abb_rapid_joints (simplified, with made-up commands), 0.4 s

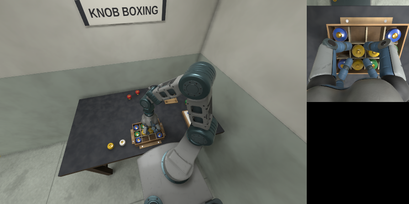R joints 60 -100 16 129 -9 43 4, 320 63 59, -18 1 -98, 73 67 -13, 50, tips 0 -34 157, 34 0 158, 0 35 158, -35 0 158. Torso joints 573. Base. Camera 13 140 740, 61 -19 -77, -30 -95 0
MoveAbsJ [59.7,-100.0,15.7,128.6,-9.3,42.9,4.4], v10, fine, tool0;
g_MoveTo 50.1;
Set_thumb [0.0,-34.2,157.0];
Set_index [34.4,0.0,157.6];
Set_middle [0.0,34.9,157.6];
Set_ring [-34.7,0.0,157.6];
Set_torso [573.3];
Set_base [0.0,0.0,0.0];

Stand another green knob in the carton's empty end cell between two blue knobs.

MoveAbsJ [64.0,-94.4,8.4,128.4,-7.0,50.5,-6.3], v200, fine, tool0;
g_MoveTo 54.3;
Set_thumb [0.0,-36.1,156.9];
Set_index [36.1,0.0,157.6];
Set_middle [0.0,37.3,157.5];
Set_ring [-36.4,0.0,157.6];
Set_base [-0.1,0.0,0.0];
